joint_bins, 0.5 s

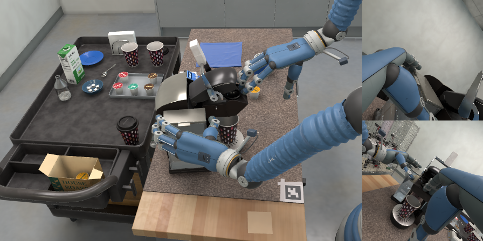R joints 141 -11 8 127 -9 50 3, 678 -88 242, 40 11 -91, 85 34 41, 154, tips 26 -17 196, 37 168 198, 7 170 199, -22 168 194. L joints 101 13 16 70 -50 56 84, 948 104 251, 36 -92 -17, -92 -32 -22, 154, tips 27 18 194, 37 -172 194, 7 -175 195, -22 -175 190. Torso joints 275. Camera 707 1074 1156, 19 -72 -67, -98 -17 -10

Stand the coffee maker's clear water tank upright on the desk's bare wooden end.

126 128 128 127 128 129 128 255 128 128 128 128 128 128 128 127 128 128 128 128 126 126 129 125 129 127 128 255 127 142 125 128 130 129 128 128 129 128 129 128 128
